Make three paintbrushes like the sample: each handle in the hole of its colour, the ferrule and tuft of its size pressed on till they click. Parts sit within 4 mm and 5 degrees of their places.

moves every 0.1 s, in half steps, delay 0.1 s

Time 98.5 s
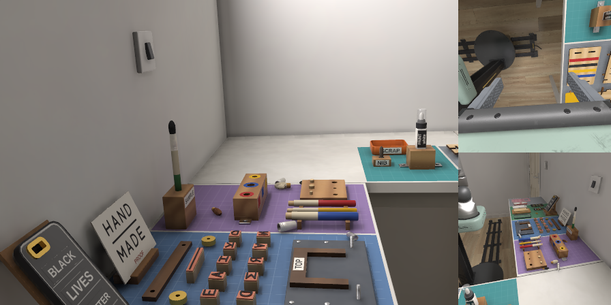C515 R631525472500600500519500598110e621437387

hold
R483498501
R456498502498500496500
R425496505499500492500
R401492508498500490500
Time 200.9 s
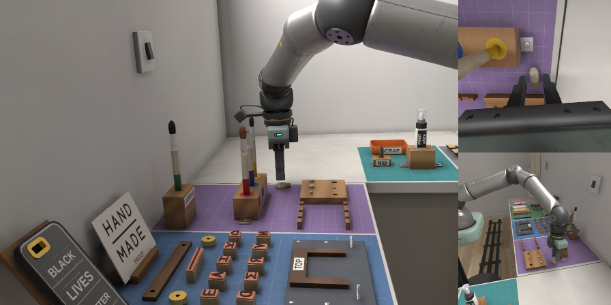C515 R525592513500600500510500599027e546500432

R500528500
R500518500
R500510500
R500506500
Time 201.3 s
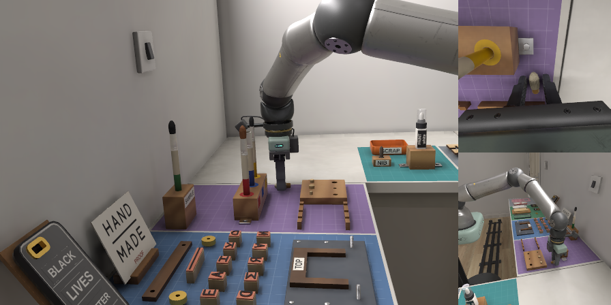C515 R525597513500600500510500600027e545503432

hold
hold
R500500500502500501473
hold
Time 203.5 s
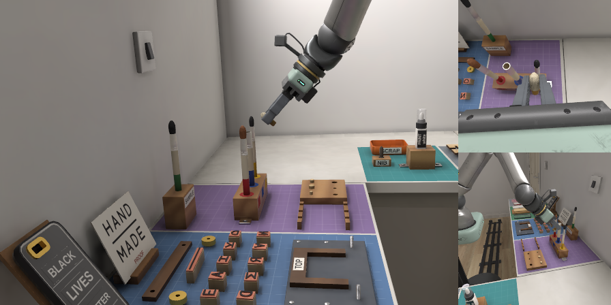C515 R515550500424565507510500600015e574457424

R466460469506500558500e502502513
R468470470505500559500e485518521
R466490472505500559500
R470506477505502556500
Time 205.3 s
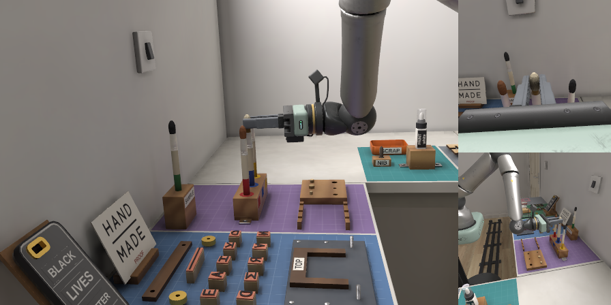C515 R504551489401500511511500599015e562474436

R500506500
hold
hold
hold
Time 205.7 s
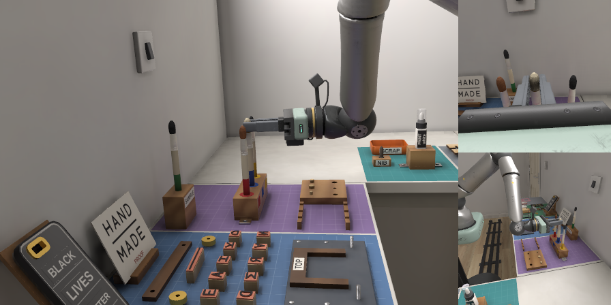C515 R504552489401500511511500599015e562474436

R500506500
R500512500
R500518500
R500522500
R500524500
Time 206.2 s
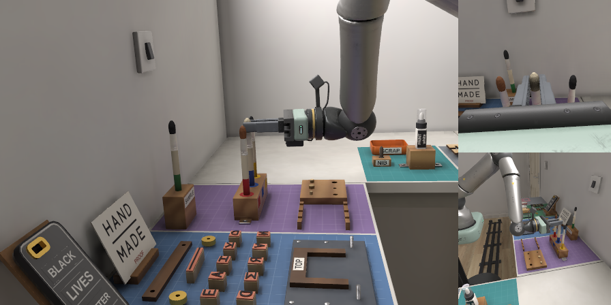C515 R504552489401497511511500599015e561476437

hold
hold
R501512498
R501504498498500493516e501494490
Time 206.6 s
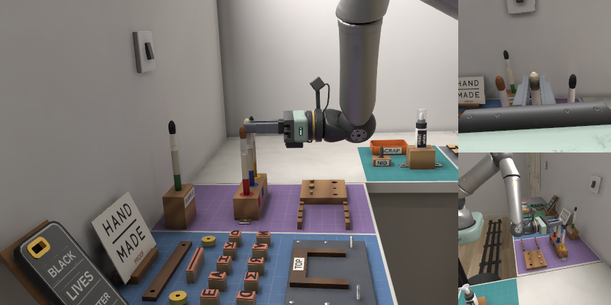C515 R504552489401497511511500599015e561476437

hold
R500502500
hold
hold
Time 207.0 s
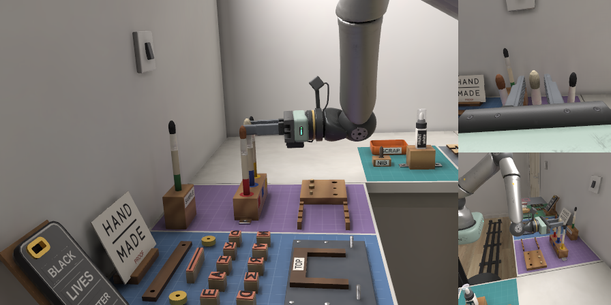C515 R504553489401500511511500599031e561475436

hold
hold
hold
hold
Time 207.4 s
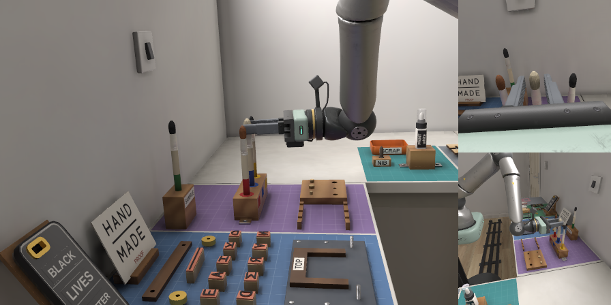C515 R504553489401500511511500599031e561475436

hold
hold
hold
hold
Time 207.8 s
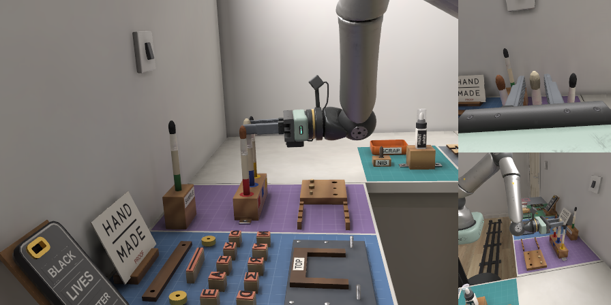C515 R504553489401500511511500599031e561475436

hold
hold
R517498499498500496500
R537494497498500490500
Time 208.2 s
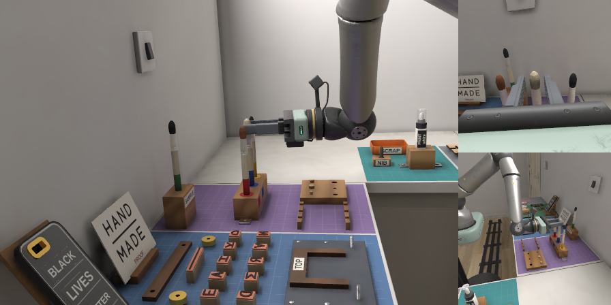C515 R506553489401501511511500599031e562474436

R558486494498500480500
R570480491497498469500
R579474490496498458500e562420451
R579470493496500452539e577414439
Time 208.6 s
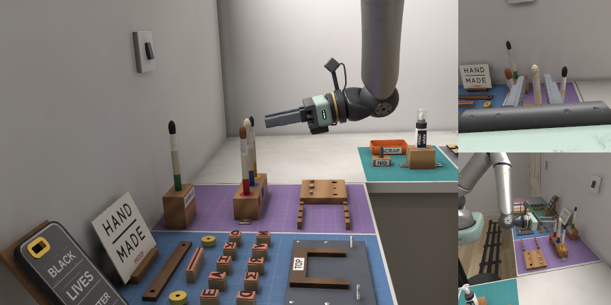C515 R520549487403523510511500599031e572461429

R563474493495500459500e574428447
R545482496496500471500
R520492498499500483500
R506496500
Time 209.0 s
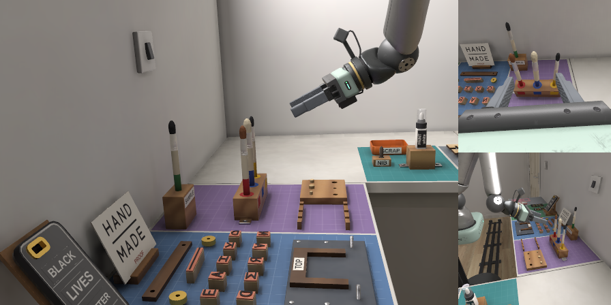C515 R531544486411545510511500599070e584450421

hold
hold
hold
hold
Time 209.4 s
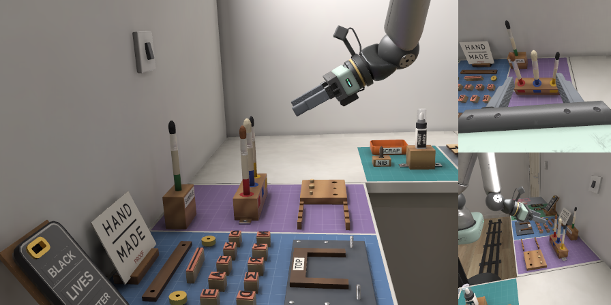C515 R531544486411545510511500599070e585450421

hold
hold
hold
hold
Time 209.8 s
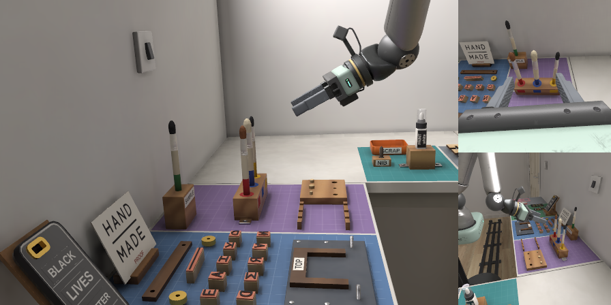C515 R531544486411545510511500599070e584450421

done
